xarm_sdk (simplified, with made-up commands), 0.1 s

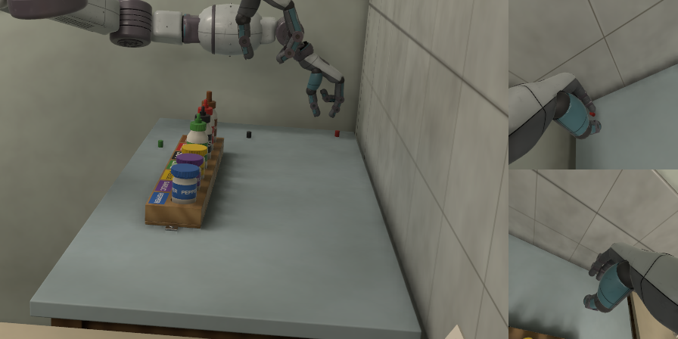R 778 68 337, 0 0 -100, 100 3 0, 46, tips 21 24 153, 34 91 154, 9 91 154. L 844 752 83, 2 -1 -100, -95 -30 -1, 11, tips 21 -36 153, 23 -80 155, 9 -54 93. Base. Camera 1040 -1432 554, -17 94 -29, 98 20 7
right.set_servo_cartesian([778.0, 68.4, 337.0, 179.9, 0.0, 91.5])
right.set_gripper_position(331)
right.move_thumb(21.0, 24.5, 153.3)
right.move_index(33.8, 90.8, 154.0)
right.move_middle(9.0, 91.5, 154.2)
left.set_servo_cartesian([844.4, 751.6, 82.9, -179.3, -0.8, -72.6])
left.set_gripper_position(81)
left.move_thumb(21.1, -35.6, 153.1)
left.move_index(23.1, -80.3, 154.9)
left.move_middle(8.7, -54.3, 93.2)
base.move(0.0, 0.0, 0.0)

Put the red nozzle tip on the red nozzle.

right.set_servo_cartesian([778.1, 68.1, 336.9, 179.9, 0.0, 91.5])
right.set_gripper_position(330)
right.move_thumb(21.0, 24.5, 153.4)
right.move_middle(9.0, 91.2, 154.2)
left.set_servo_cartesian([871.5, 780.6, 68.9, -178.9, 0.0, -73.1])
left.set_gripper_position(84)
left.move_thumb(21.1, -35.4, 153.2)
left.move_index(22.8, -80.5, 154.9)
base.move(-0.1, -0.1, 0.0)
